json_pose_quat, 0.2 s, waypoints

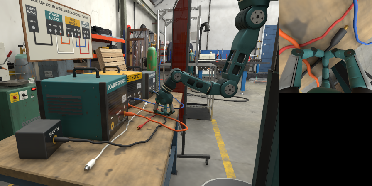R 470 42 7, 0 -34 -94, -87 -46 17, 2, tips 0 -13 137, 5 3 136, -7 4 137. Base. Camera 352 1006 344, 26 -94 -22, -96 -26 -1
{"arm": {"position": [0.470, 0.042, 0.007], "rotation": [0.150, 0.850, -0.497, 0.086], "gripper": 0.002, "thumb": [0.000, -0.013, 0.137], "index": [0.005, 0.003, 0.136], "middle": [-0.007, 0.004, 0.137]}, "base": [0.000, 0.000, 0.000]}

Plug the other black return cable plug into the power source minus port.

{"arm": {"position": [0.446, 0.056, 0.005], "rotation": [0.152, 0.832, -0.527, 0.081], "gripper": 0.000, "thumb": [0.000, -0.002, 0.130], "index": [-0.004, -0.003, 0.127], "middle": [0.006, -0.003, 0.127]}}
